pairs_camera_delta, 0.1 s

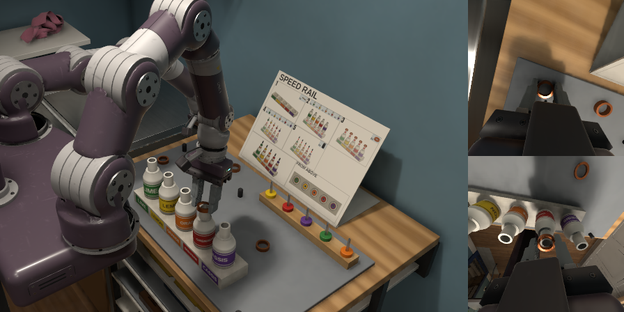R -68 111 1213, -13 89 43, 86 32 -40, 35. L -80 -38 1674, 13 69 71, 75 40 -53, 34. Base. Camera 1806, 4 -82 -57

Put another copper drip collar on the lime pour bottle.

R: position x=-1 y=+4 z=+2 rotation rx=+2.7 ry=+1.0 rz=-1.3 grip=-35 | L: position x=+0 y=+0 z=+0 grip=-10 | base forward=+0 left=+0 turn_left=+0.0
